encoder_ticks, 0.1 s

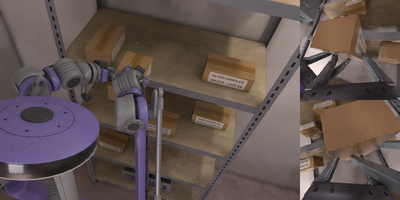R joints -24 -17 30 -29 33 58, 364 -87 535, 82 11 -56, 13 92 37, 63. L joints -36 -17 34 -15 26 32, 345 -34 535, 74 -44 -51, 34 90 -28, 80. Torso joints 315. Camera -284 -265 1186, 63 12 -77, 27 -96 7
1773,1856,2386,1722,2421,2712,63,1635,1858,2436,1881,2349,2413,80,315

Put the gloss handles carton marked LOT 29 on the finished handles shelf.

1837,1929,2389,1819,2382,2606,60,1694,1933,2440,2023,2327,2260,80,315
